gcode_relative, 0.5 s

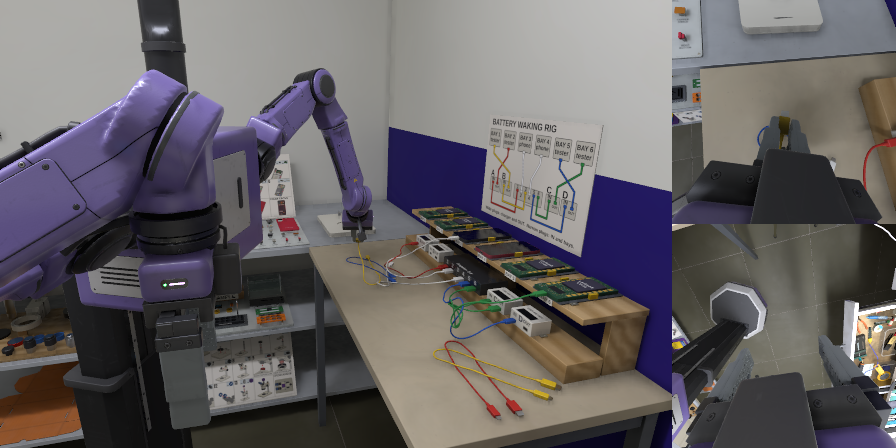R 280 -359 315, 0 0 -100, 42 -91 0, 94. L 240 698 80, -8 61 -79, 99 14 1, 16. Base. Camera 479 -655 556, -22 93 -30, 97 22 -1

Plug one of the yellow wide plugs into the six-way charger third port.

T2 G91 G1 X47.9 Y-98.8 Z51.5 A0.0 B0.2 C-22.8 S0.4
